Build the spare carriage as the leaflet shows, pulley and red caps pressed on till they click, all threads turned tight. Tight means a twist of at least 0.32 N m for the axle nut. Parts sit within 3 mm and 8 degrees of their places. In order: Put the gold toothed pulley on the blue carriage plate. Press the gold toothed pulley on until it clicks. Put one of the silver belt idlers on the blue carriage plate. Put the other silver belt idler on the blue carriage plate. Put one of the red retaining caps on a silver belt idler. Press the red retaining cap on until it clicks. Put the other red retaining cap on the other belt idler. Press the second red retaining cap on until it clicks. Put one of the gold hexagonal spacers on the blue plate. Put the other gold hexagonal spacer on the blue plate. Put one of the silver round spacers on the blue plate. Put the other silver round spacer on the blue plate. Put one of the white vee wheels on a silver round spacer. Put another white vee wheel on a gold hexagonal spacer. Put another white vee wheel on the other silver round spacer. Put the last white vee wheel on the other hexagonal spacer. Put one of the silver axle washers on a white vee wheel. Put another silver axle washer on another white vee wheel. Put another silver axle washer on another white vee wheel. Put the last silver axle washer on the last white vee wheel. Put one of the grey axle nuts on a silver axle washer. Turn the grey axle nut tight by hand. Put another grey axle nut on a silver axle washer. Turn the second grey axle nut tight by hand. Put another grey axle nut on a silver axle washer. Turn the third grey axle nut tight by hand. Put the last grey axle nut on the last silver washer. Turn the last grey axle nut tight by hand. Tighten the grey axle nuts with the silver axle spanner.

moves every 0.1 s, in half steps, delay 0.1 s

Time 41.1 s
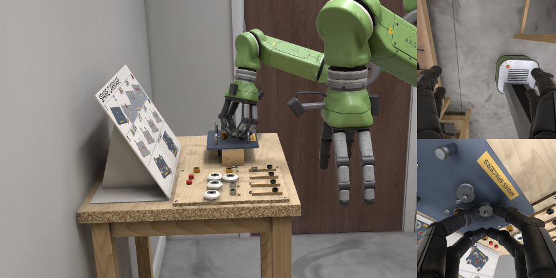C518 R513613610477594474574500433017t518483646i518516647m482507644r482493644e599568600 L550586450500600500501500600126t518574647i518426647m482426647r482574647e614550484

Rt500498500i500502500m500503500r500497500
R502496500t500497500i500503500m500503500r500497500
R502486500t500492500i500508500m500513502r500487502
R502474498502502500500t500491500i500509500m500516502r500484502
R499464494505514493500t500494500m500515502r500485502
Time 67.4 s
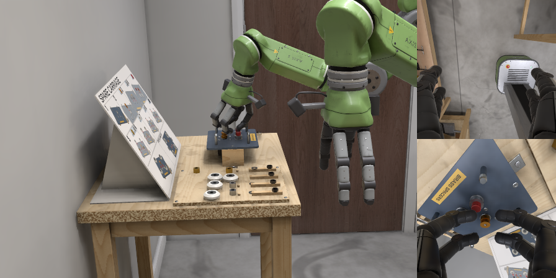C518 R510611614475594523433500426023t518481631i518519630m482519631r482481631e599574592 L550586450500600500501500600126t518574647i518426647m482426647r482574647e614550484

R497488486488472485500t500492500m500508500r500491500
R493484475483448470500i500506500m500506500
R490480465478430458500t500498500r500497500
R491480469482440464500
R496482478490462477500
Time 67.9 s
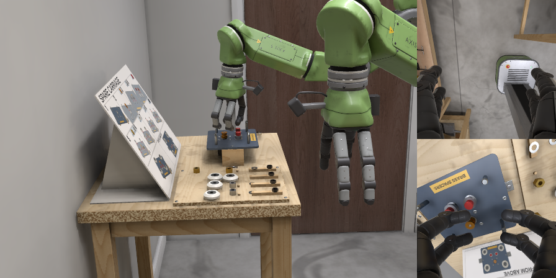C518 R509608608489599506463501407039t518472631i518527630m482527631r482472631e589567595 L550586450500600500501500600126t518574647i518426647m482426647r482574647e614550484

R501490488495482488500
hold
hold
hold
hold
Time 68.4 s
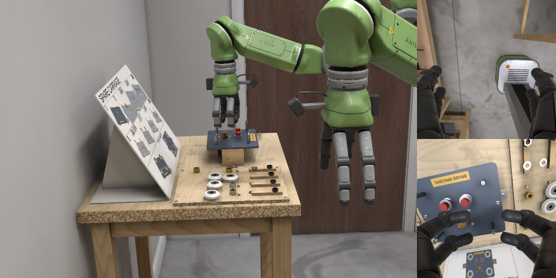C518 R508606605500600500480500402040t518472631i518528630m482528631r482472631e583561596 L550585450500600500501500600126t518574647i518426647m482426647r482574647e614550484

Rt500495506i500506506m500506506r500494506
Rt500482514i500520514m500520514r500480514
Rt500466516i500536516m500535516r500465516
Rt500466509i500538509m500538509r500462509
Rt500474502i500526503
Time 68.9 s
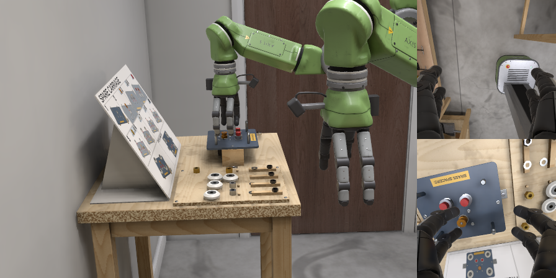C518 R508606605500600500479500402078t518454645i518547644m482548644r482452644e583561596 L550586450500600500501500600126t518574647i518426647m482426647r482574647e614550484

Rt500486499m500512499r500488499
hold
Ri500501500
Rt500505500i500497500m500497500r500503500
R502498500t500511500i500492500m500491500r500509500
R500498498t500512500i500489500m500488500r500512500
R496496496500502500500t500509500i500490500m500489500r500512500
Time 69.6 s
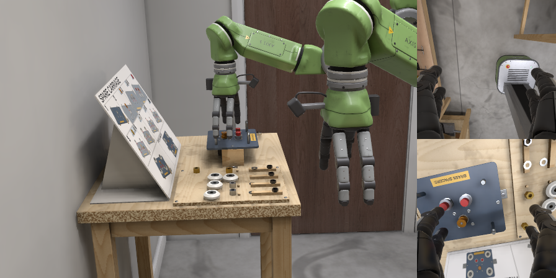C518 R508606605500600500479500402122t518432647i518570647m482570647r482430647e583561596 L550586450500600500501500600126t518574647i518426647m482426647r482574647e614550484

R493496493500504500500t500506500i500490500m500489500r500511500
R487494489500506500500t500505500i500490500m500489500r500512500
R485494488500506500500t500505499i500490499m500488500r500512500
R480494486500508500500t500506499i500490499m500488500r500512500
R478494482500508500500t500507500i500489500m500488500r500512500
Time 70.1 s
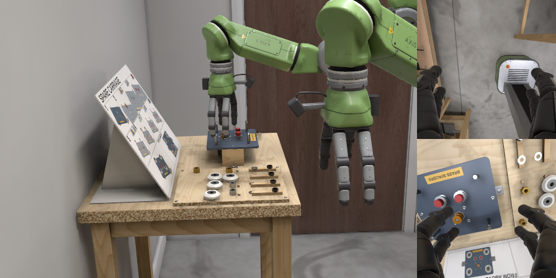C518 R505605603500600500476500403093t518444647i518554647m482552647r482449647e580560595 L550586450500600500501500600126t518574647i518426647m482426647r482574647e614550484

R478494482500508500500t500508500i500488500m500488500r500512500
R478492482500508502500t500508500i500488500m500488500r500512500
R478492484500508502500t500508500i500488500m500488500r500512500
R480494484500508500500t500509500i500488500m500488500r500512500
R478496482500508500500t500510500i500488500m500488500r500512500
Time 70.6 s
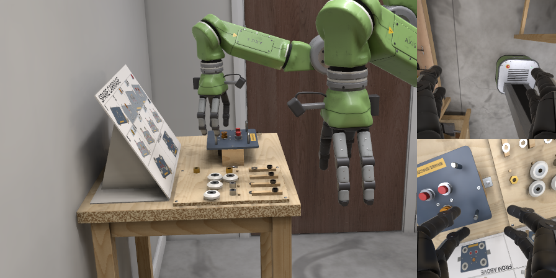C518 R499604599500600500469500405068t518455646i518538647m482536647r482465647e574557593 L550586450500600500501500600126t518574647i518426647m482426647r482574647e614550484

R478496482500508502500t500512500i500488500m500489500r500510500
R478496482500508502500t500512500i500490500m500494500r500506500
R480496484498508500500t500512500i500495500m500496500r500504500
R480498484498508500500t500506500
R478500484500508502500t500503499i500493498m500492498r500507498
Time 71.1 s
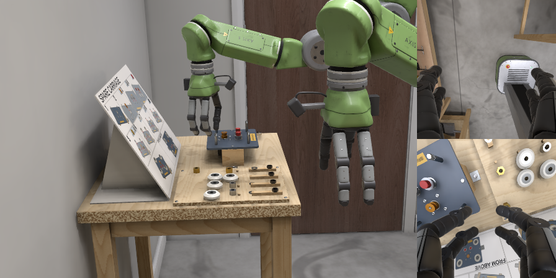C518 R493603594501600500462501407035t518472647i518522647m482521647r482479647e568554591 L550586450500600500501500600126t518574647i518426647m482426647r482574647e614550484

R478504482500508502500t500502500i500498500m500499500r500501500
R478506482500508502500i500498500m500499500r500501500
R480510484500508500500t500505499i500496498m500496498r500504498
R480514484500508500500t500503500i500501500m500502500r500498500
R482516486500508502500
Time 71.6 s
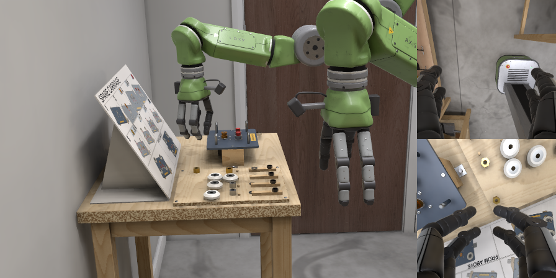C518 R486605589501600500455500411023t518479646i518518646m482517646r482483646e563550589 L550586450500600500501500600126t518574647i518426647m482426647r482574647e614550484

R485518488500506502500
R489520489498506502500
R493518493
R498518498
R500516500
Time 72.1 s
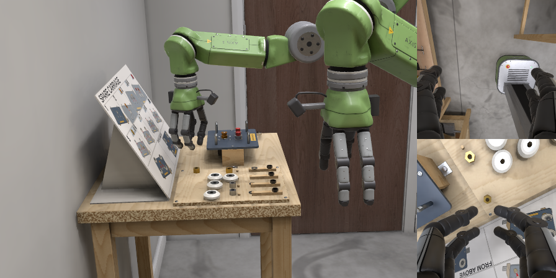C518 R483610585501600500450500413023t518480646i518519646m482519646r482481646e559548588 L550586450500600500501500600126t518574647i518426647m482426647r482574647e614550484

R502516502
R502512500
R502508500
R502506500
R502502502
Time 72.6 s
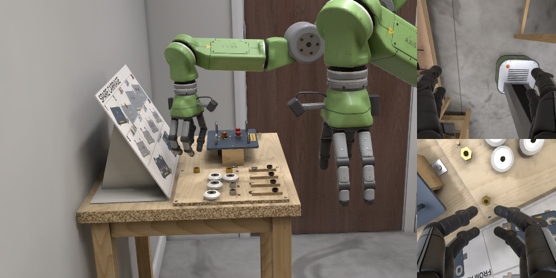C518 R482615585500600499450500414023t518480646i518519646m482519646r482481646e559548588 L550586450500600500501500600126t518574647i518426647m482426647r482574647e614550484

hold
hold
hold
R504500500
R504504500502502500500
R504508500
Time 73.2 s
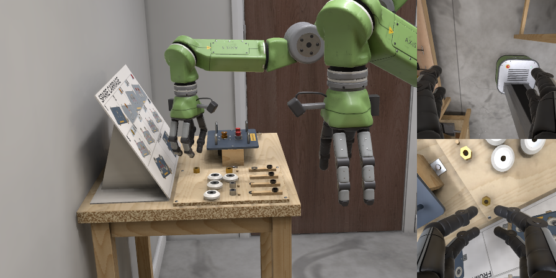C518 R482615585500600500450500414023t518480646i518519646m482519646r482481646e559549588 L550586450500600500501500600126t518574647i518426647m482426647r482574647e614550484

R502510502500502500500
R504512502
R504510502
R504510500500502500500
R502510500
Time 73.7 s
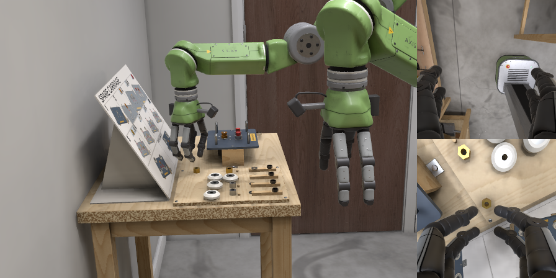C518 R482618585501600500449500414023t518480646i518519646m482519646r482481646e559549588 L550586450500600500501500600126t518574647i518426647m482426647r482574647e614550484

R502510500500502502500
R502510502
R504510502
R502508502
R504510500
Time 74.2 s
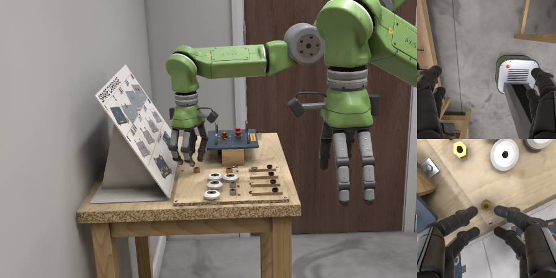C518 R482622585500600500447500415023t518480646i518519646m482519646r482481646e559549588 L550586450500600500501500600126t518574647i518426647m482426647r482574647e614550484

R502510500
R504510502
R502508502
R502510502
R502510500
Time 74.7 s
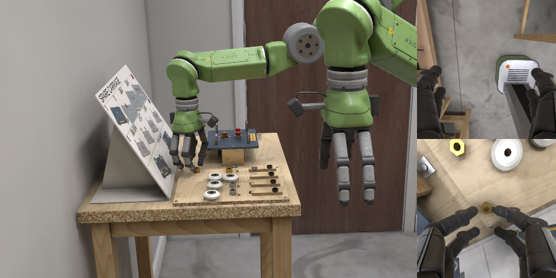C518 R482625585500600500447500415023t518480646i518519646m482519646r482481646e559549588 L550586450500600500501500600126t518574647i518426647m482426647r482574647e614550484

R504508500
R504504500
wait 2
R502498502
Rt500504500i500496500m500496500r500504500
hold
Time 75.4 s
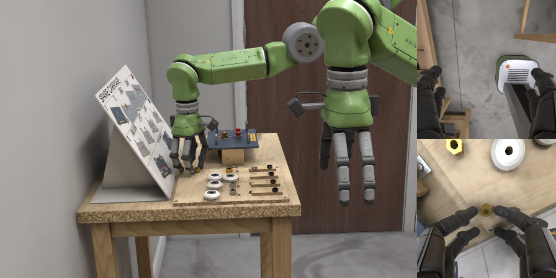C518 R482627585500600500447500415023t518480646i518519646m482519646r482481646e558549587 L550586450500600500501500600126t518574647i518426647m482426647r482574647e614550484

Rt500504500i500496500m500496500r500504500
Rt500504500i500496500m500496500r500504500
Rt500504500i500496500m500496500r500504500
Rt500499500i500501500m500496500r500504500
Rt500503499i500495498m500497499r500503499
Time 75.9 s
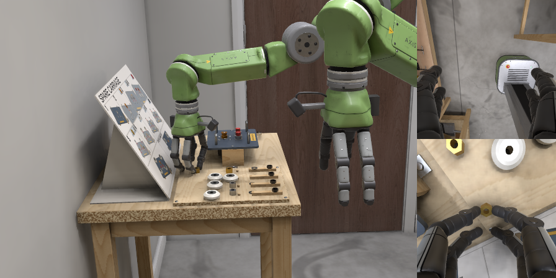C518 R482627585500600500447500415014t518485647i518515647m482513646r482487646e558549588 L550586450500600500501500600126t518574647i518426647m482426647r482574647e614550484

Rt500506497i500490496m500493497r500507497
Rt500509496i500487495m500491495r500509495
hold
Rt500509497i500487495m500494498r500505498
hold
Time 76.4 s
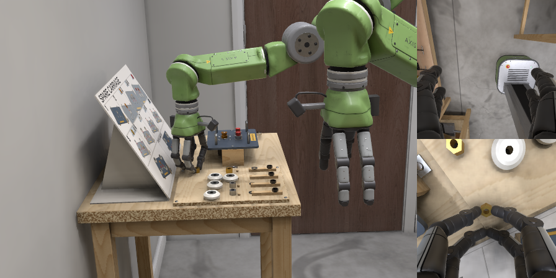C518 R482627585500600500447500415012t518486646i518514646m482506643r482494643e558549588 L550586450500600500501500600126t518574647i518426647m482426647r482574647e614550484

R504490500
R504480500r500505498
R509466505500502500500
R514450515500504500500
R528438533500510500500
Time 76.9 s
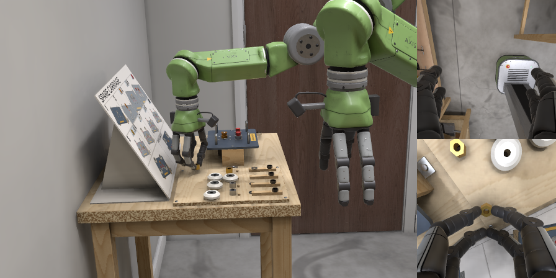C518 R482623585500600500447500415012t518486646i518514646m482506644r482493644e559550588 L550586450500600500501500600126t518574647i518426647m482426647r482574647e614550484

R544432554500516498500
R557434568500520498500
R562438578500522498500
R567450582500524498500
R567462580500524498500
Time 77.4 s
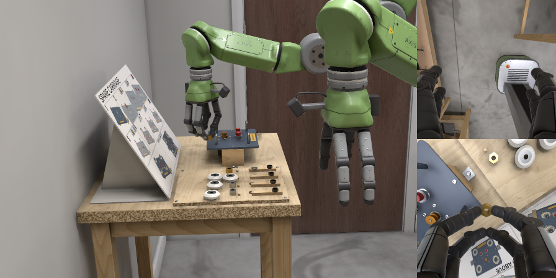C518 R492608597499600500437499422012t518486646i518514646m482506644r482493644e570557594 L550586450500600500501500600126t518574647i518426647m482426647r482574647e614550484

R565480580502524496500
R565496580502524496500
R567508580500524498500
R567514582500524498500
R562512576500524498500
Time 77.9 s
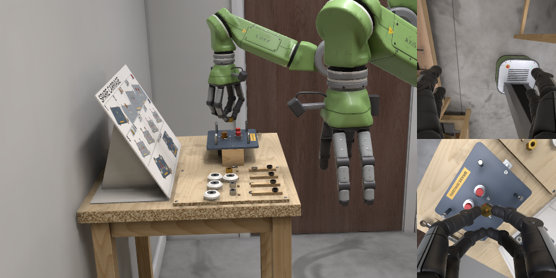C518 R508602619499600500422499438012t518486646i518514646m482506644r482493644e582562602 L550586450500600500501500600126t518574647i518426647m482426647r482574647e614550484

R555510565502520498500
R541508546502514498500
R523504526502508498500
R509502509500504500500
hold
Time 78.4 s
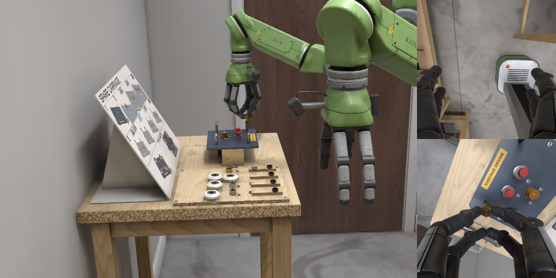C518 R521605636500600500412500452012t518486646i518514646m482506644r482493644e589565607 L550585450500600500501500600126t518574647i518426647m482426647r482574647e614550484

hold
hold
hold
R502500502
R502502502
R502506500
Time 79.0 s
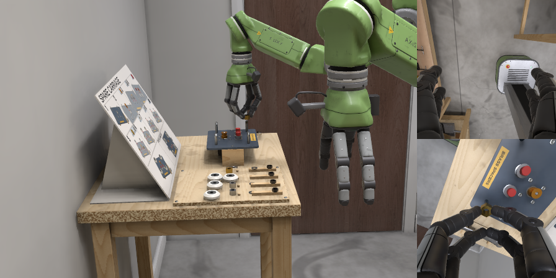C518 R521605636500600500412500453012t518486646i518514646m482506644r482493644e589565607 L550586450500600500501500600126t518574647i518426647m482426647r482574647e614550484

R502508500
R502510500
R502510500
R502510500
R502510500
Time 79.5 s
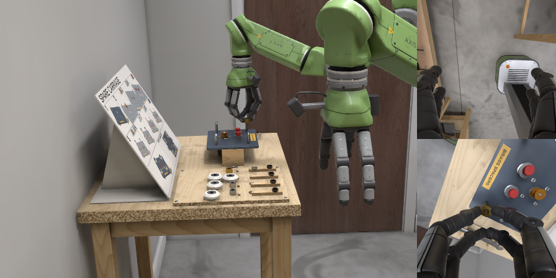C518 R521608636500600500412500453012t518486646i518514646m482506644r482493644e589566607 L550586450500600500501500600126t518574647i518426647m482426647r482574647e614550484

R502510500
R502510500
R502510500
R502510500
R502510500
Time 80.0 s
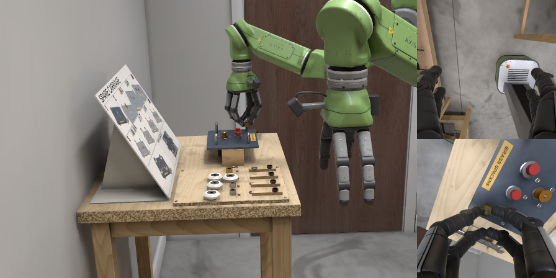C518 R521611636500600500412500453012t518487646i518514646m482506644r482493644e590567606 L550586450500600500501500600126t518574647i518426647m482426647r482574647e614550484

R502510500
R502510500
R502510500
R502510500
R502506500
